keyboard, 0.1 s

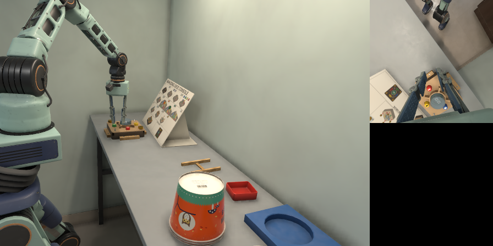R -289 423 1299, 1 100 0, -100 1 -3, 32. Base. Camera 543, 2 31 95, 100 -7 0

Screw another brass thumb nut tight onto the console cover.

B -4 -17 0.0
